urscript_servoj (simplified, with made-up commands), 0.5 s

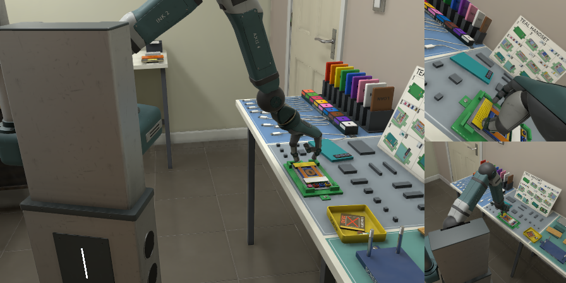R joints 63 46 116 -21 9, 326 -473 48, 11 0 -99, 34 -94 4, 23, tips 15 20 124, 15 73 125, 6 44 74. Torso joints 678. Base. Camera -829 -454 573, 90 21 -38, 21 -98 -3
servoj([1.0964, 0.7945, 2.0211, -0.3663, 0.1628])
rq_move(194)
set_thumb([0.015, 0.020, 0.124])
set_index([0.015, 0.073, 0.125])
set_middle([0.006, 0.044, 0.074])
set_torso([0.678])
set_base([0.000, 0.000, 0.0000])

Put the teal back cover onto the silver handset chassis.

servoj([1.0958, 0.7953, 2.0205, -0.3665, 0.1629])
rq_move(0)
set_thumb([0.015, -0.012, 0.122])
set_index([0.020, 0.105, 0.124])
set_middle([0.004, 0.100, 0.125])
